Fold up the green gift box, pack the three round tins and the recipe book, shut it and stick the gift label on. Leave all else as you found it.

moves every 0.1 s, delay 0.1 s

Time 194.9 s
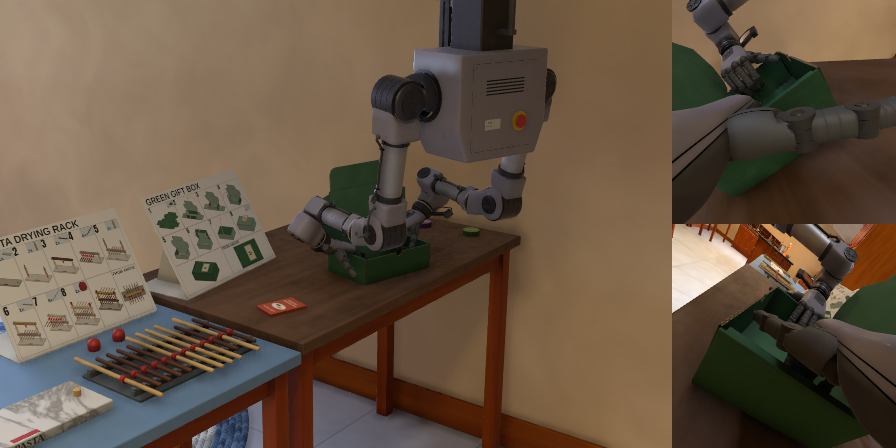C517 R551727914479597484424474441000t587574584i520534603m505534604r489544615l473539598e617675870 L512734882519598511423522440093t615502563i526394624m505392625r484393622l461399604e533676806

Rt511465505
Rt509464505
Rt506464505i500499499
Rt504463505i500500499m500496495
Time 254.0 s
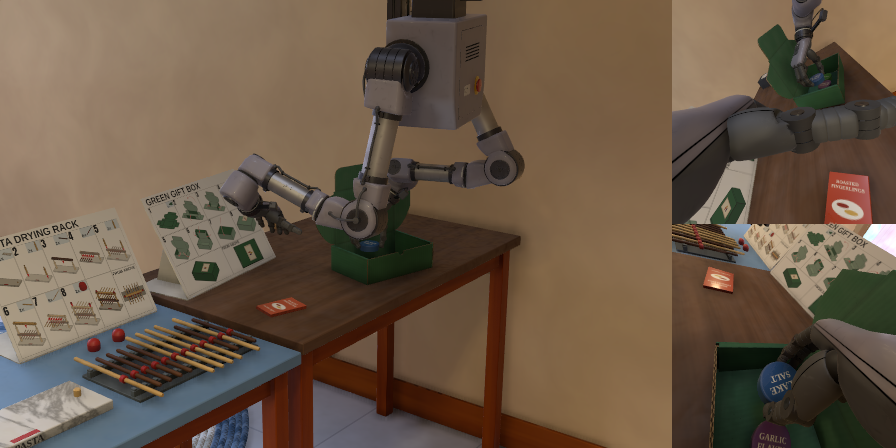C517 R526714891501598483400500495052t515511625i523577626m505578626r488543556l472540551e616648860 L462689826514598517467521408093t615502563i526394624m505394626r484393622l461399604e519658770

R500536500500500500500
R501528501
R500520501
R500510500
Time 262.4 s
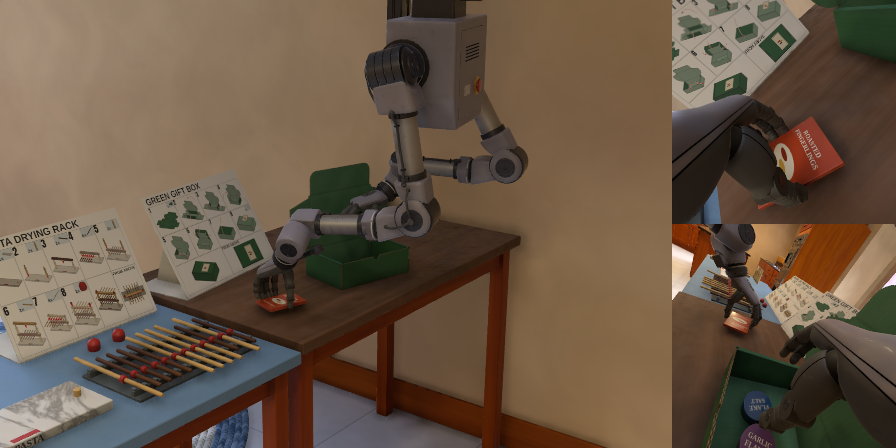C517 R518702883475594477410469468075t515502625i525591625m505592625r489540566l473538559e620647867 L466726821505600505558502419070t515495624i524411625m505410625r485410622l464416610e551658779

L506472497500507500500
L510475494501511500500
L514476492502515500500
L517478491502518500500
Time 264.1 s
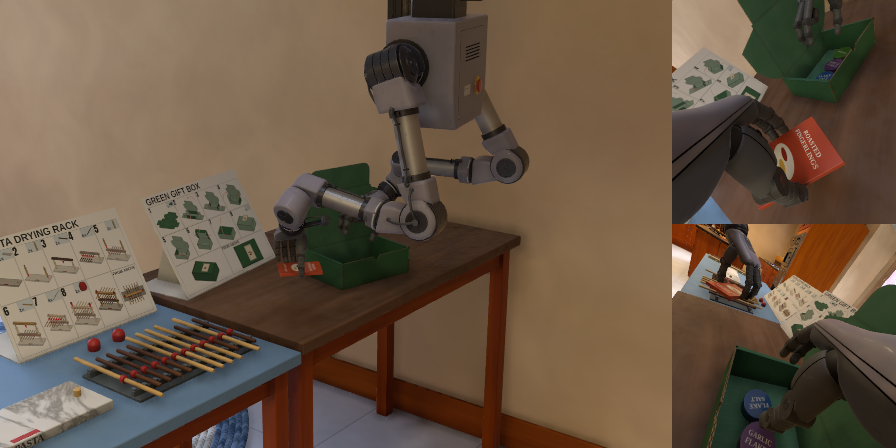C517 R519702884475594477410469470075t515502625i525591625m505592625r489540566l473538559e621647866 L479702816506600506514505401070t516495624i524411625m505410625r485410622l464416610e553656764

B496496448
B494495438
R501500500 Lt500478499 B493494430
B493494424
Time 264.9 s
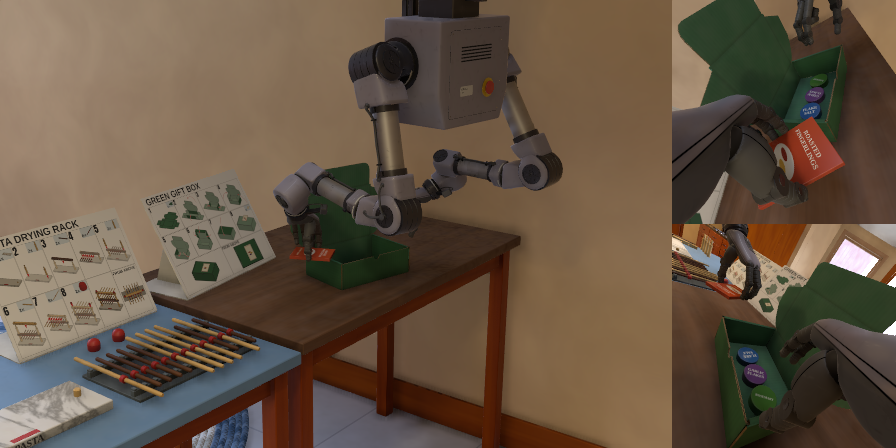C517 R549702897468594487405469505075t515502625i525591625m505592625r489540566l473538559e639647845 L487702849508600503478505403070t515495625i524411625m505410625r485410622l464416610e538656774

B493494424
B493495430
B494495439
B496496451
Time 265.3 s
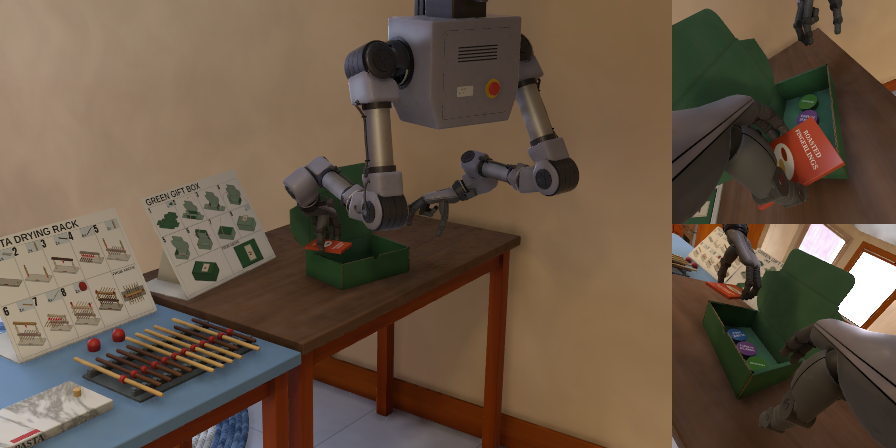C517 R569702900466594495408469525075t515502625i525591625m505592625r489540566l473538559e645647829 L498702866508600501457505410070t515495625i524411625m505410625r485410622l464416610e531656782

B497497461
B497498472
B498499485
hold
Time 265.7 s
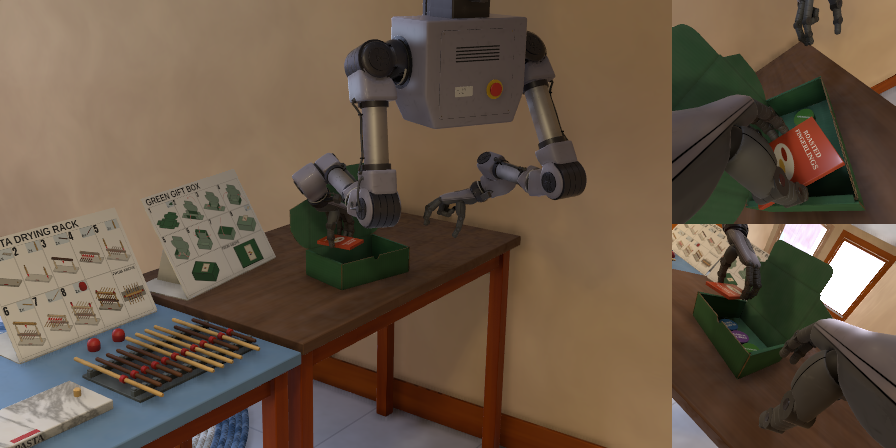C517 R580702900466594499412469536075t515502625i525591625m505592625r489540566l473538559e646647820 L506702875508600501446505416070t515495625i524411625m505410625r485410622l464416610e528656787

hold
hold
hold
L509507512500504500500
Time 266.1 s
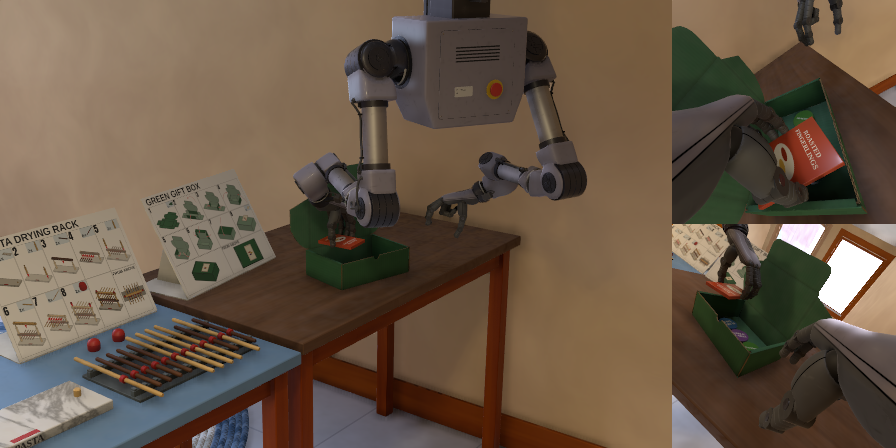C517 R581702899466594499412469536075t515502625i525591625m505592625r489540566l473538559e646647820 L506702875508600501446505416070t515495625i524411625m505410625r485410622l464416610e528656787

L517513524500509500500
L521518530500510499500
L516520523500508500500
L509526512
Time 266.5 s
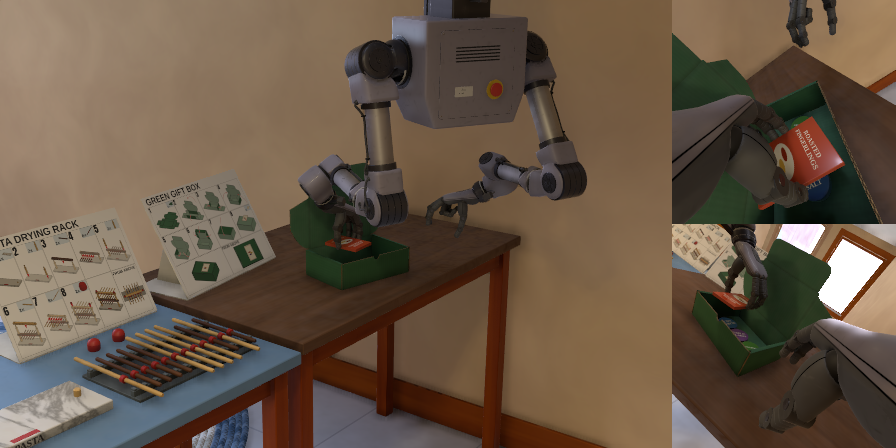C517 R581702900466594499412469536075t515502625i525591625m505592625r489540566l473538559e646647819 L511707883509600500438505421070t515495625i524411625m505410625r485410622l464416610e534658799

L503529504
L501529500500500500500
L499527499
L500521500
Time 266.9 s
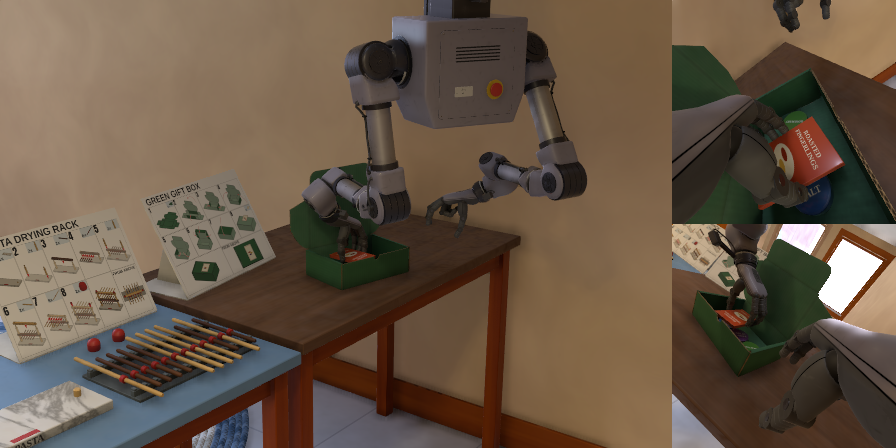C517 R581702899466594499412469537075t515502625i525591625m505592625r489540566l473538559e646647819 L514718886509600499435505424070t515495625i524411625m505410625r485410622l464416610e535658804

L500515500
L500508500
hold
hold
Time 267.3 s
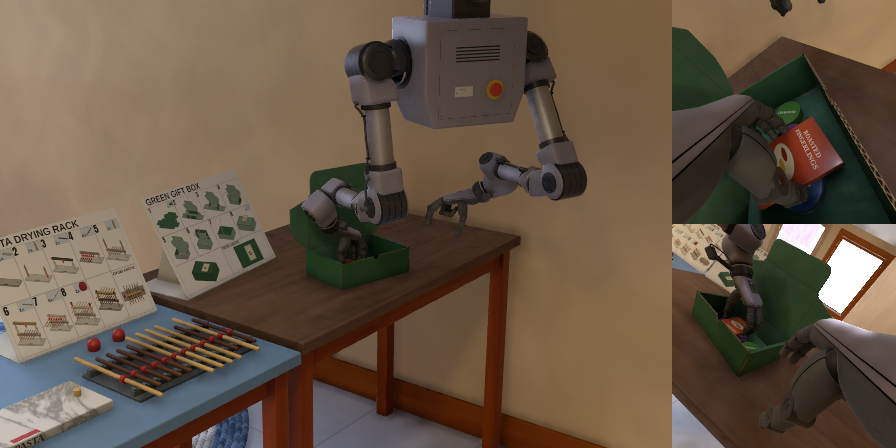C517 R581702899466594499412469536075t515502625i525591625m505592625r489540566l473538559e646647820 L514725886509600499435505424070t515495625i524411625m505410625r485410622l464416610e534659805

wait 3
Lt501487500i500508500m500503500r500502500
Lt500498500i500501500m500501500r500501500
Lt500501500i500499500m500499500r500499500
Ll500499500
Lt500500501i500499500m500499500r500498500l500498500
Lt500501500i500499500m500499500r500498500
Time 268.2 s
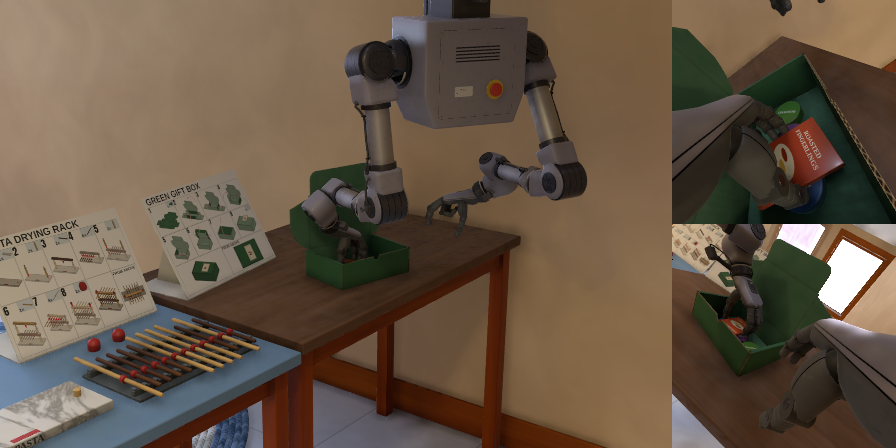C517 R581702899466594499412469536075t515502625i525591625m505592625r489540566l473538559e646647820 L514725886509600499435505424073t515498624i524409625m505409625r485409622l464416610e534658805

Lt500504500i500496500m500496500r500496500
Lt500508499i501493500m500493500r499493500l499494499
Lt500512499i501490500m500490500r499491500l498490497
Lt500510499i500495501r499493500l498490497
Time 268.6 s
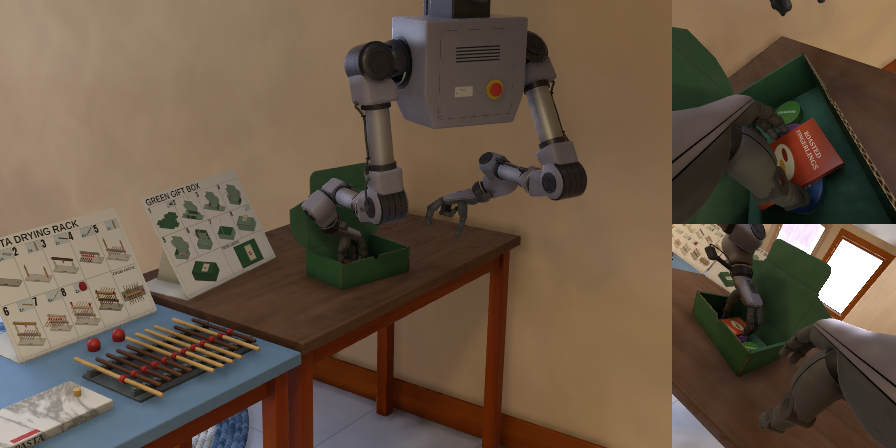C517 R581702899466594499412469536075t515502625i525591625m505592625r489540566l473538559e646647820 L514725886509600499435505424080t515501625i525406625m505405625r485405622l464413609e534658805

Lt500504500i500496500l498492496
hold
hold
Ll500500501
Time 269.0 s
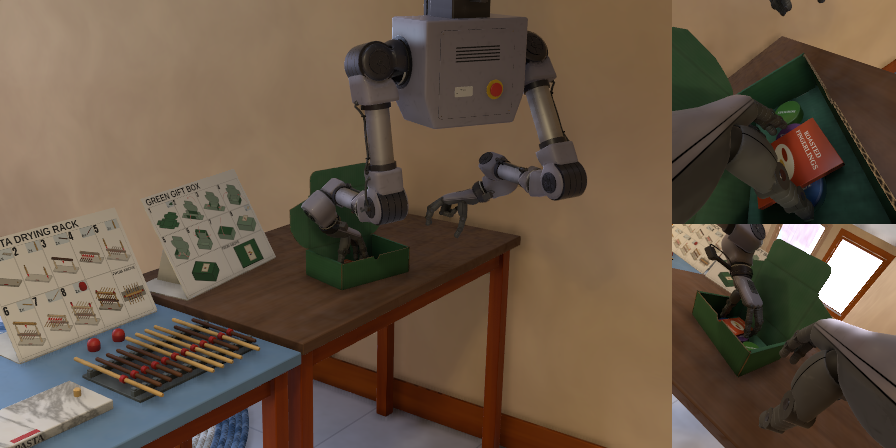C517 R581702899466594499412469536075t515502625i525591625m505592625r489540566l473538559e646647820 L514725886509600499435505424096t515510624i525399626m505398625r484398622l461402605e534659805

hold
Ll500501500
L500498500l500499500
L500493500
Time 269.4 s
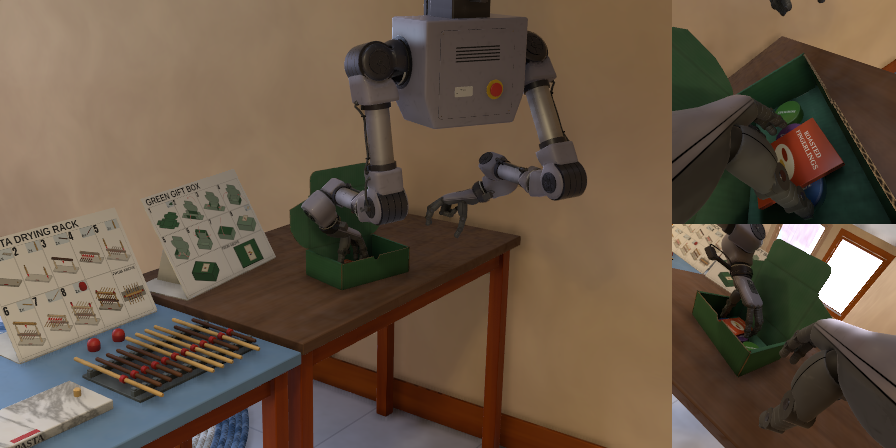C517 R581702899466594499412469536075t515502625i525591625m505592625r489540566l473538559e646647820 L514725886509600499435505424096t515509624i526398625m505398625r484398622l461403606e534659805

L500484499
L499471497502499500500
L498461492505498499500
L495456483510496498500
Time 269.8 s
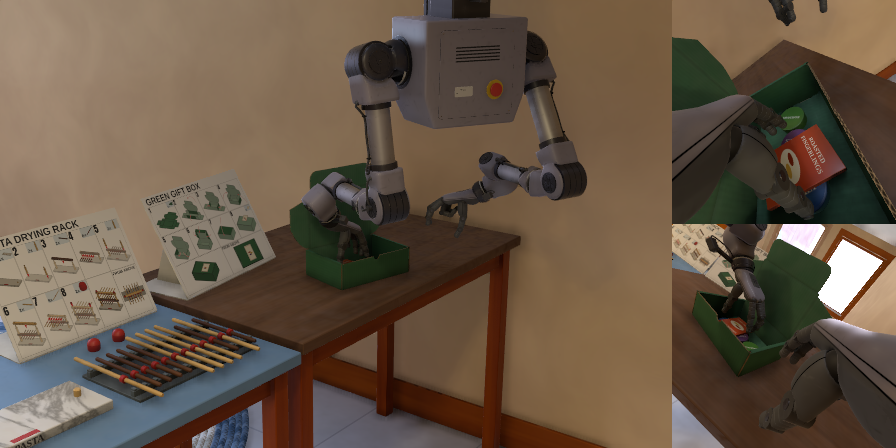C517 R581702900466594499412469536075t515502625i525591625m505592625r489540566l473538559e646647820 L514718885509600500436506424096t515509624i526398625m505398625r484398622l461401605e535658803

L495462480511495498500
L497478486507497498500
hold
hold
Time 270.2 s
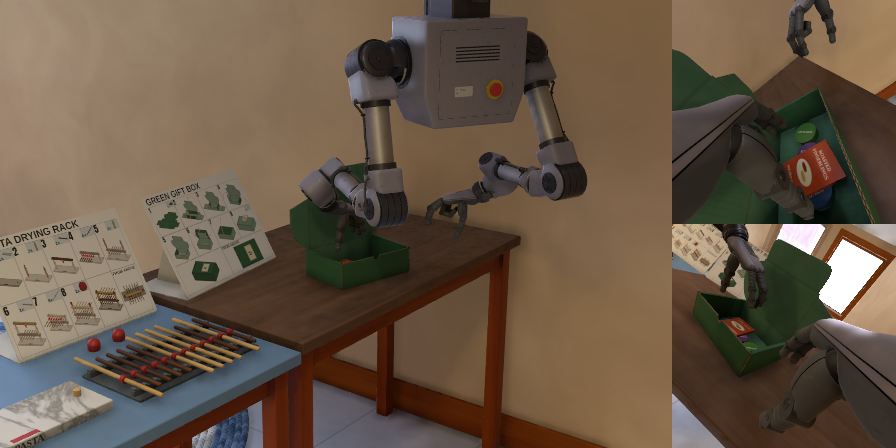C517 R581702899466594499412469536075t515502625i525591625m505592625r489540566l473538559e646647820 L512704879510599513440516422096t515509624i526398625m505398625r484398622l461401605e532656788

hold
Lt502498501i500499500
Lt525486502i501489496m500493500r500498499
Lt552455492i502478489m500479497r499488497l499496498
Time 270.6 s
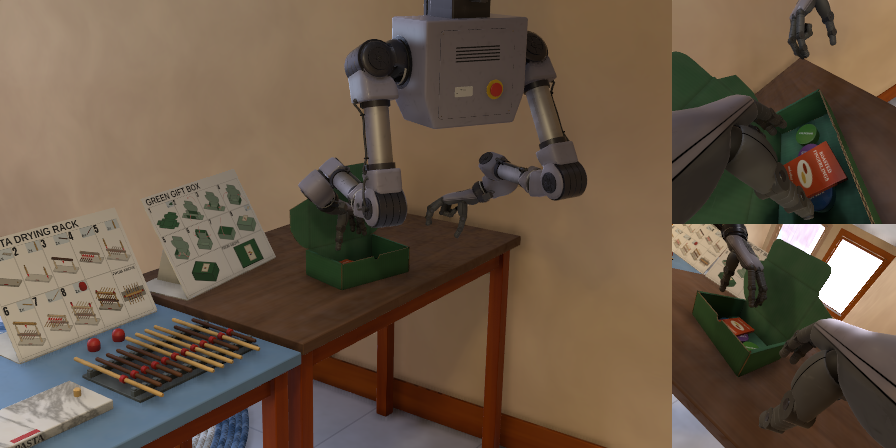C517 R581702899466594499412469536075t515502625i525591625m505592625r489540566l473538559e646647820 L512704880511599513440517422096t515509624i526398625m505398625r484398622l461401605e532656788

Lt557427473i504465477m500461486r498479492l498489493
Lt529412456i504469475m500463483r497469485l496483487
Lt492425457i503479481m500471481r497473484l496483485
Lr498480485
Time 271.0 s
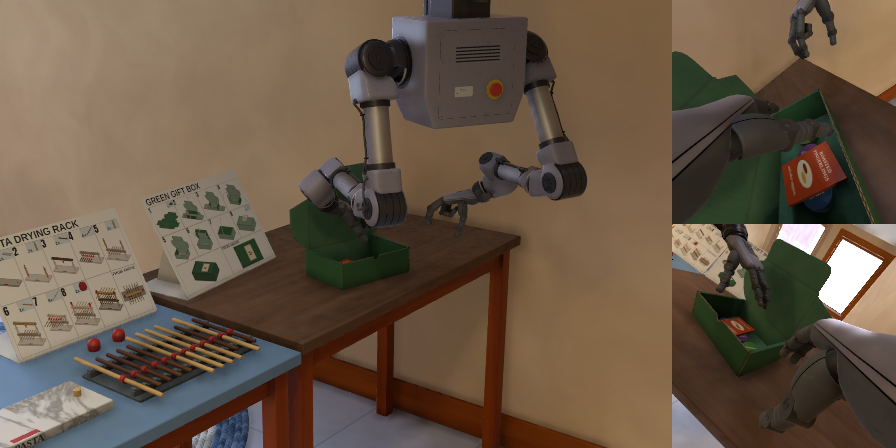C517 R581702899466594499412469536075t515502625i525591625m505592625r489540566l473538559e646647820 L512704880511598514440517422063t579442602i529366607m505362615r482377614l459391599e532656788

hold
Lt491494498m500497497r499495494
Rt502501500i500501500 Lt496498499l499497496
Rt526516500i501512498m500507501r500499504l500499501
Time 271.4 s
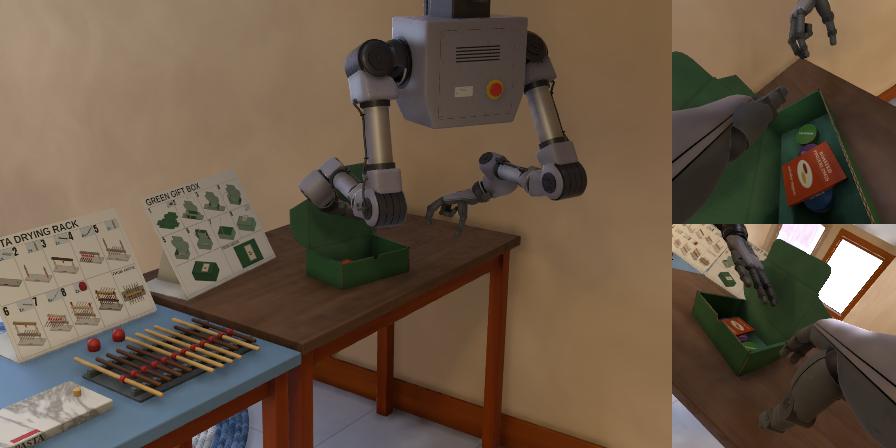C517 R581702899466594499412469536075t515502625i525591625m505592625r489540566l473538559e646647820 L512704880511598514440517422028t558397575i530360601m505348603r480357600l457382590e532656788

Rt551541490i503528491m500521500r500504526l500499512 Lr500499499
Rt554566472i504540481m500545490r498540552l498515536
Rt527578456i504535480m500551479r492592536l489556541
Rt491567458m500534482r491599505l483581516
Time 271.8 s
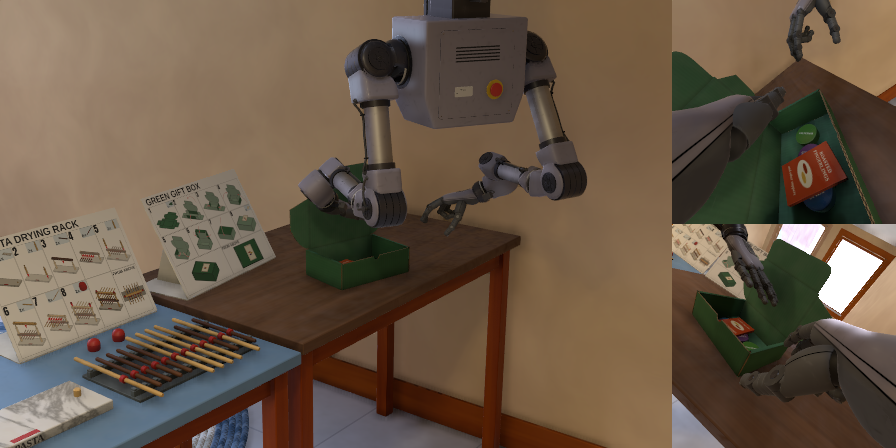C517 R581702899466594499412469536064t564537617i527618617m505614625r489544594l473537573e646647820 L512704880511598514440517422028t555396574i530360601m505346602r480355597l457382590e532656788

Rt480540474i501509492m500514489r493569479
Ri501504495m500507493r498521487
Rt493505498i500503496r499507494l498509492
R501500502498500501500i501504495l499505495 L502499499499500498500
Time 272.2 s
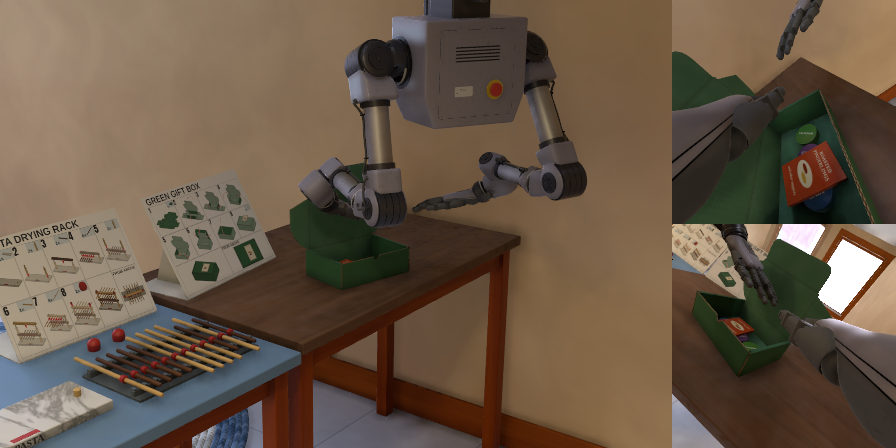C517 R581702899466594499412469537027t558602575i530639602m505649606r480642600l457617591e646647820 L512704880511598514440517422028t555396574i530360601m505346602r480355597l457382590e532656788

R503498506493501503500l499504496 L508497498497499494500
R505497512487501506500m500501499 L515496497494499490500
R506496515484501507500 L520495496492499488500
R507496517482502508500 L521495494491498486500
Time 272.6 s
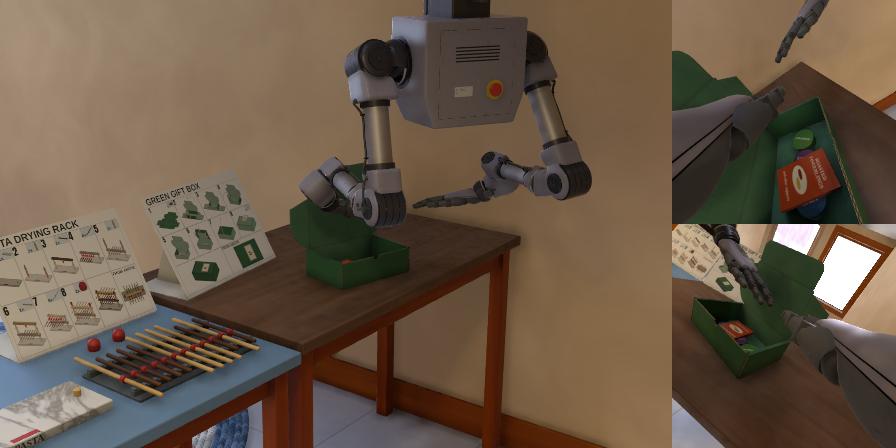C517 R581701901462592491414469540030t556604575i530643597m505653602r480645598l456622586e652648826 L515703879518598510442518421028t555396574i530360601m505346602r480355597l457381590e532656788

R506497516482502508500 L521494494492498486500
R506498515482502508500 L520495493492498486500l499497497
R507497515483502508500 L520495494492498486500
R507497515483502508500 L520496494491499486500
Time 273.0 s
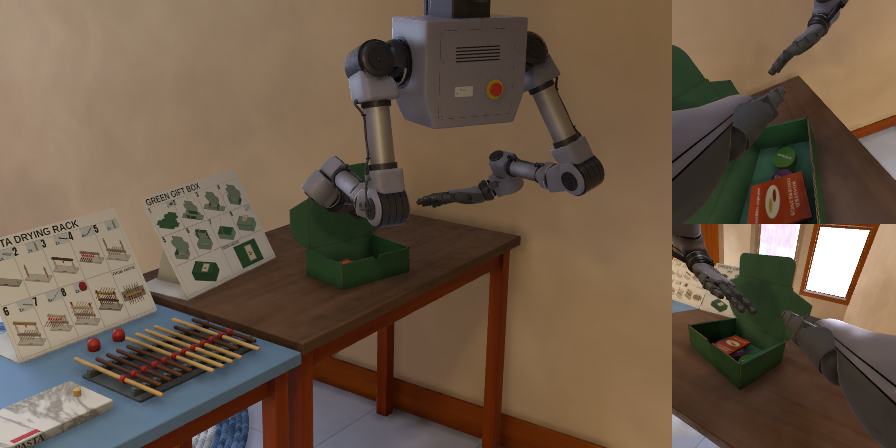C517 R584699907452582469418471550030t556604575i530643597m505653602r480645598l456622585e664648842 L525700876536593499448519417028t555396574i530360601m505346602r480355597l456381589e534656789

R506497514484501508500 L520496495492499486500l499498497
R506498515483501508500 L520496495492498486500l500498497
R506498514483502508500 L519496493492498486500
R506498514483502508500 L520496493491498486500l500501500
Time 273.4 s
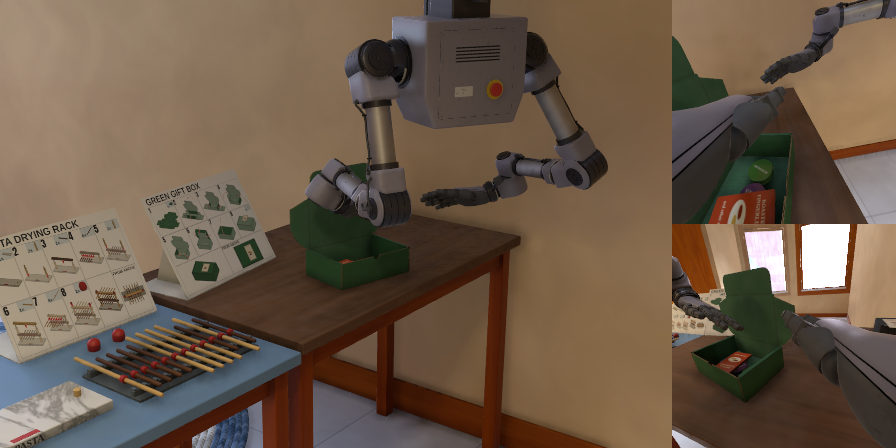C517 R586698913443567452423475558030t556604575i530643597m505653602r480645598l456622585e669647855 L534698873554584490453519414028t555396574i530360601m505346602r480355597l456378585e535656790

R506498514483502507500 L520496494492499486500l500501501
R506498515484501507500 L520496495492499487500
R506498514484501508500 L519496494492498487500
R506498514483502508500 L520496494492498486500
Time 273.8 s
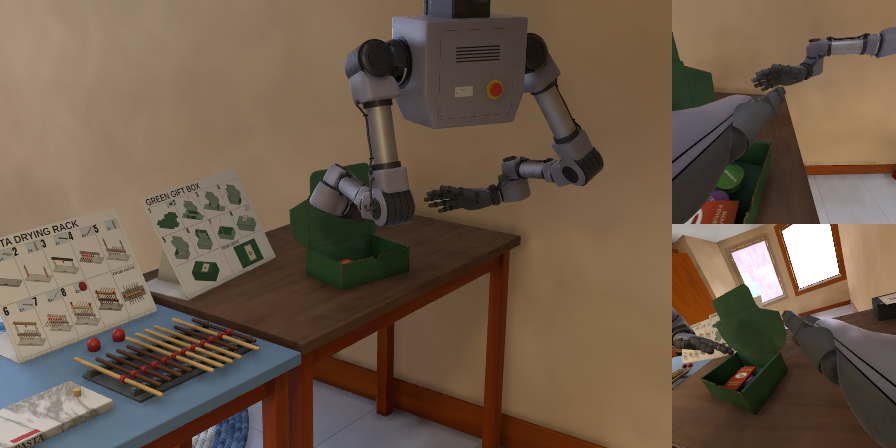C517 R588696918435547440426482565030t556604575i530643597m505653602r480645598l456622585e668647865 L543696870569570482459517411028t555396574i530360601m505346602r480355597l456378585e537655789

R506498513483502508500 L520497493492498486500
R506499514482502508500 L521497493491498486500
R506499515482502508500 L523496493491498485500
R505498513483501507500 L521496494492499486500
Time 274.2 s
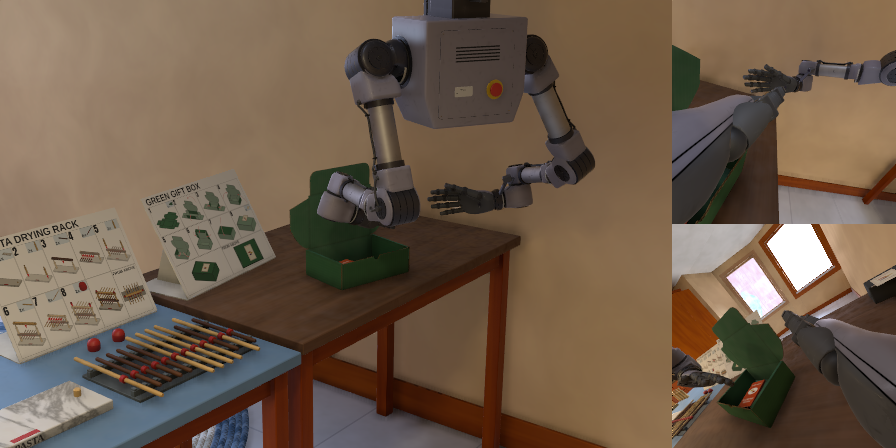C517 R590694923429523433430490571030t556604575i530643597m505653602r480645598l456622585e664648872 L552694867582552476464514408028t555396574i530360601m505346602r480355597l456378585e540655788

R504498511485501507500 L519497494493499488500
R503499508489501505500 L514498496494499491500
R502500505494501503500
hold
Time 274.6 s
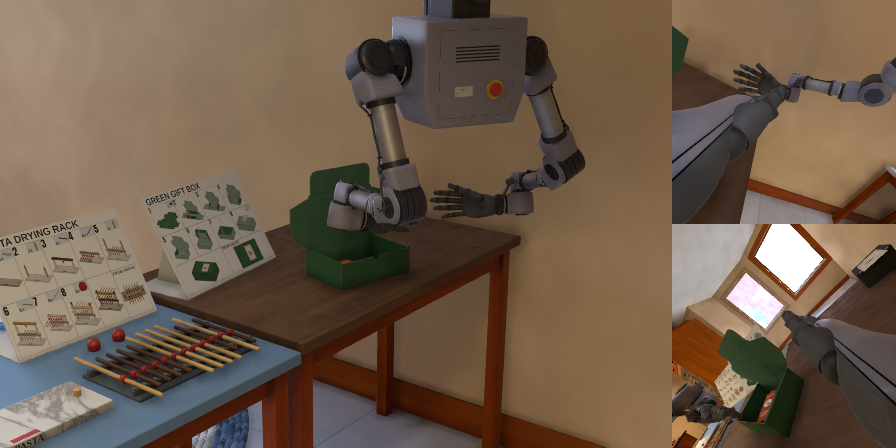C517 R592693928427502432432499573030t556604575i530643597m505653602r480645598l456622585e660649879 L560692865590535473468510406028t555396574i530360601m505346602r480355597l456378585e544654788

L499500500
hold
B501501503
Li500497496 B503503515
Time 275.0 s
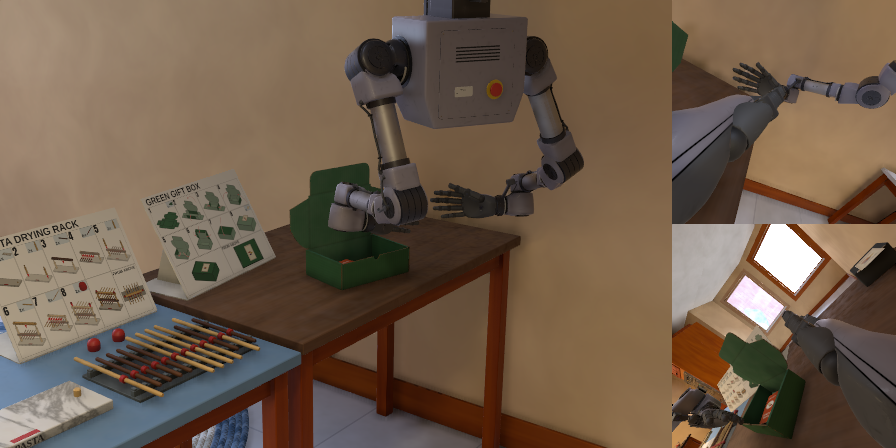C517 R592693929427500432432500573030t556604575i530643597m505653602r480645598l456622585e659649879 L560692865590534473468510406028t555396574i530360601m505346602r480355597l456378585e544654788

R499500500 B507507533
B510511550
B513514561
B513514561
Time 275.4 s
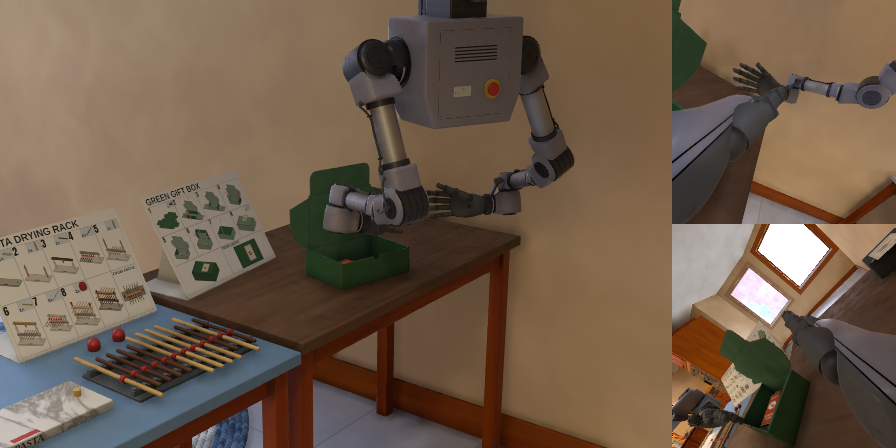C517 R581693930432500426426500568030t556604575i530643597m505653602r480645598l456622585e652649887 L554692864592534481476510403028t555396574i530360601m505346602r480355597l456378585e544654787

B511512553
B508509538
B504504517
hold
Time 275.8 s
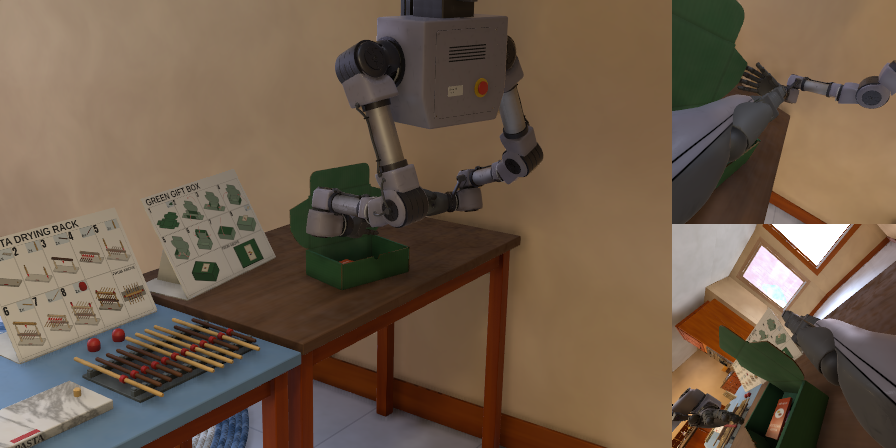C517 R557693932445500417417499555030t556604575i530643597m505653602r480645598l456622585e635649899 L541692862594534495491510401028t555396574i530360601m505346602r480355597l456378585e544654784

hold
hold
hold
L500500500
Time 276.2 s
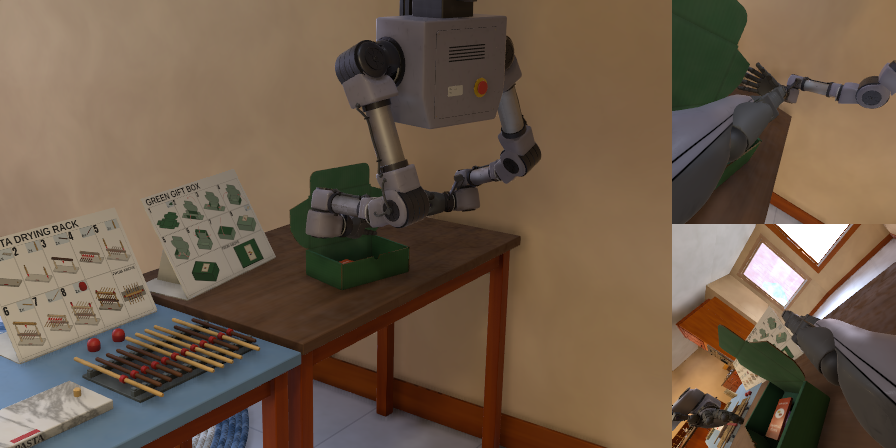C517 R557693932445500417417500555030t556604575i530643597m505653602r480645598l456622585e634649900 L541692862594534495492510401028t555396574i530360601m505346602r480355597l456378585e544654784

hold
hold
hold
L500519500
L501536500
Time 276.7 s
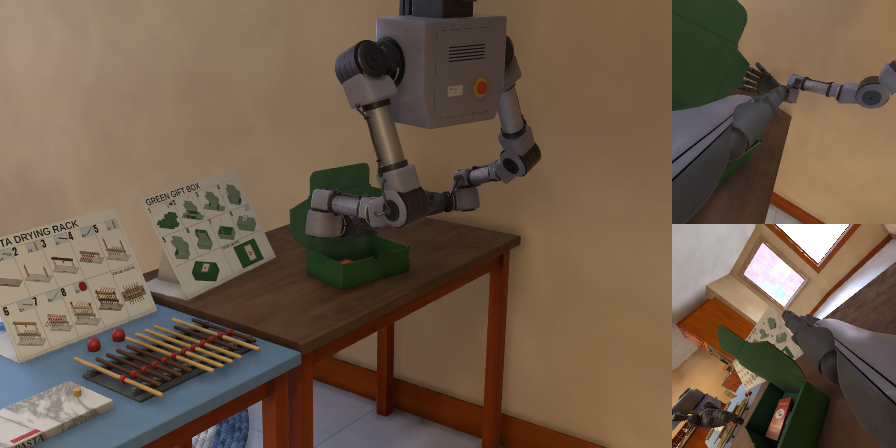C517 R557693932445500417417500555030t556604575i530643597m505653602r480645598l456622585e634649900 L541692862594534495492510401028t555396574i530360601m505346602r480355597l456378585e544654784

L501530499500501500500
hold
hold
hold
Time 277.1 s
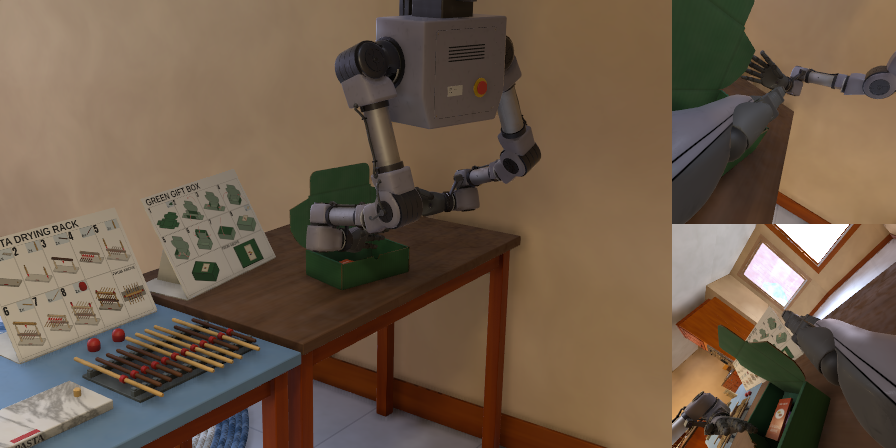C517 R557693932445500417417500555030t556604575i530643597m505653602r480645598l456622585e634649900 L541702862594533495491510401028t555396574i530360601m505346602r480355597l456378585e540655786

hold
hold
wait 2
R496500496500499500500 L499512501
R492500492 L499524501
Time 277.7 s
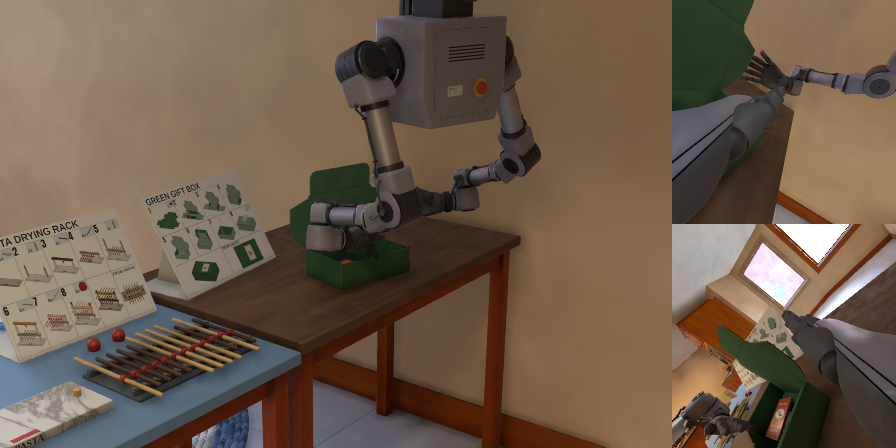C517 R557693932445500417417500555030t556604575i530643597m505653602r480645598l456622585e634649900 L542702862594534495491510401028t555396574i530360601m505346602r480355597l456378585e540655786

R489500489500498500500 L498526501
R488500488 L499521500500500500500
R489500487500499500500 L500515500
R490500486 L500511499
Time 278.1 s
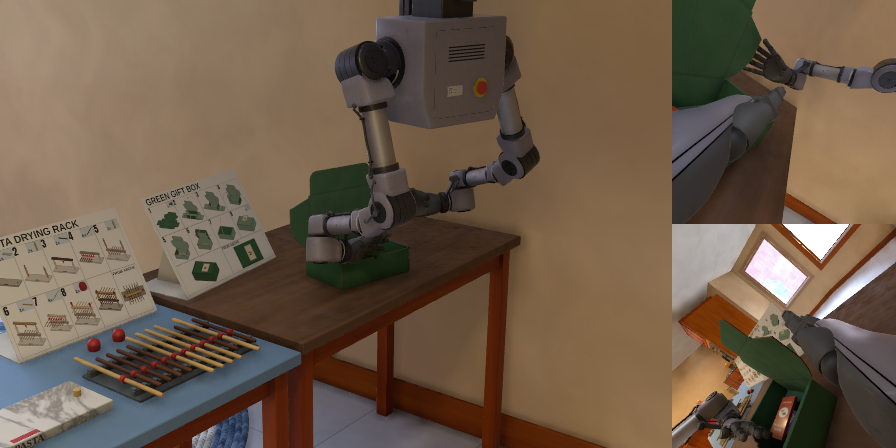C517 R553693928447500415415500553030t556604575i530643597m505653602r480645598l456622585e633650897 L541711862594533495491510401028t555396574i530360601m505346602r480355597l456378585e536657789

R497501483500504500500
R501501480500510500500
R505502476499513499500 L502506497
R505502476499514500500
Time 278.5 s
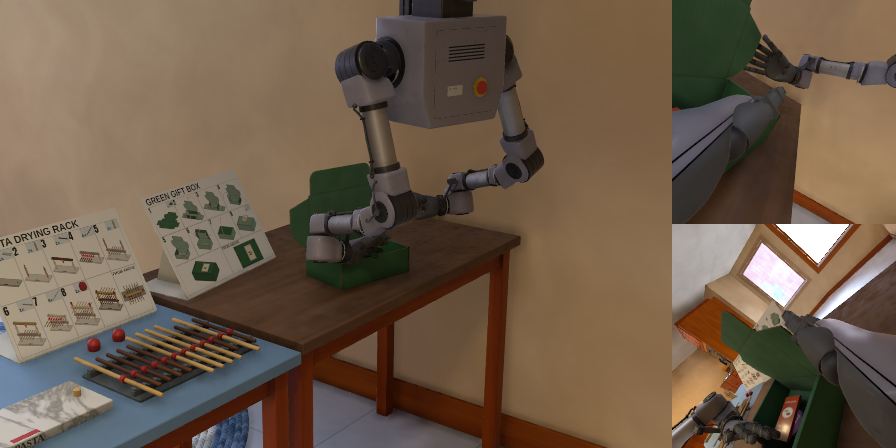C517 R551693921442500419419500558030t556604575i530643597m505653602r480645598l456622585e636651889 L541713863592539495491510401028t555396574i530359601m505346602r480355597l456378585e538656789

R503502476500514500500
R502503476500513500500
R499503477500513500500
R497503477500512500500i500499502
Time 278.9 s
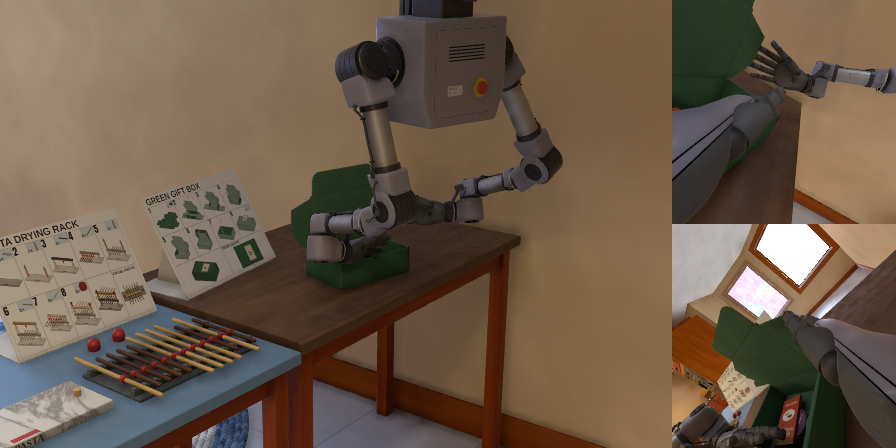C517 R552694912427501431431500573030t556604575i530644596m505654601r480645598l456622585e645649876 L541713863592540495490510401028t555396574i530359601m505346602r480355597l456378585e538656789

R494502477499511500500m500499501r500498502
R492502477499511500500r500497503
R489501477500512501500i500497504m500499502r500498502
R488502478500512501500i500497504m500500501r500500499
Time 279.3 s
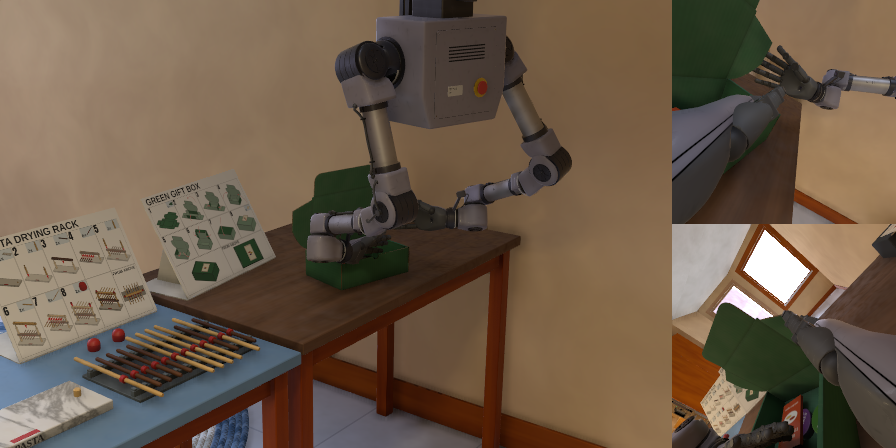C517 R550695904416501446446500584031t556604575i531645595m505653602r480644598l456622585e648647864 L541713863592540495491510401028t555396574i530359600m505346602r480355597l456378585e538656789

R486502479500509500500r500501498
R486501479500505500500i499496504m500500499
R487500481500503500500i499495505m500501498r500501499
R491501485i500496503m500500499
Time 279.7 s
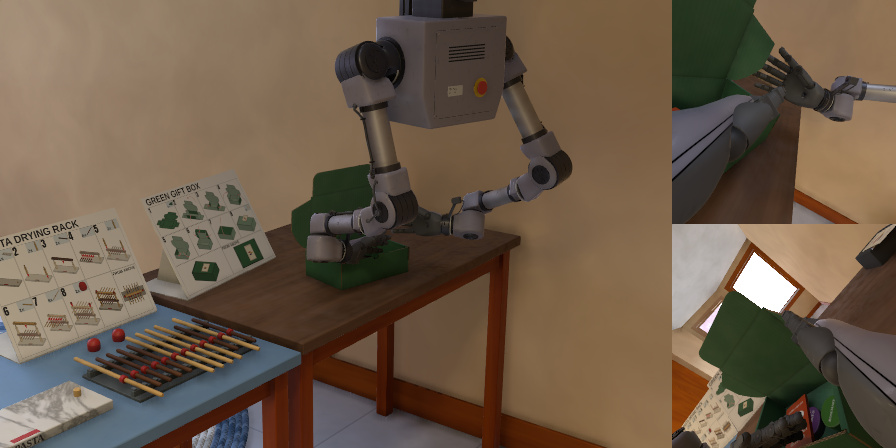C517 R545696896409500458458500591030t556604575i530643597m505654602r480645597l456622585e644647851 L541713863592540495490510401028t555396574i530359600m505346602r480355597l456378585e538656789

R503500495i500499500r500500501
R517499504i500500499
R528498512i500499500
R532498516i500501500m500502497
